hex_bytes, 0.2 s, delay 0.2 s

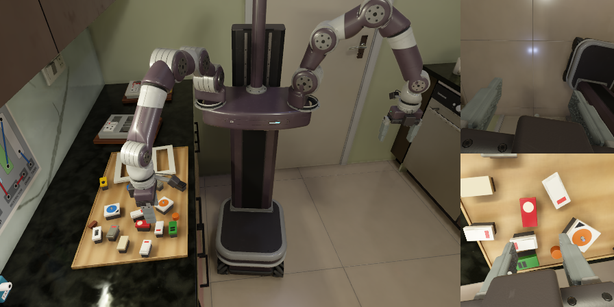R -253 683 609, 0 100 2, -10 -2 99, 59. L 613 633 912, 0 100 0, -100 0 6, 94. Base. Camera 770, -1 61 79, 100 2 0

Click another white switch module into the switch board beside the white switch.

7EB7CE8427F280280D5EE800800800800800800000800800800
